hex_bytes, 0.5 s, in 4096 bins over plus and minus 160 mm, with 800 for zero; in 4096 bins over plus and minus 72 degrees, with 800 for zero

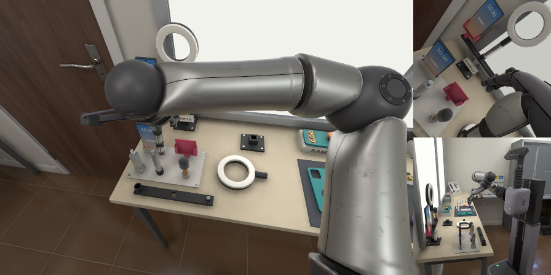R -92 309 292, 0 100 -1, 6 1 100, 81, tips 13 -11 103, 20 89 104, 5 90 105, -9 33 55. Base. Head -10 48. Camera 1360, 0 74 67, 100 0 0

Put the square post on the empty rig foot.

7FF80580280080080000080080080080080080080080080080080080089E680872800800
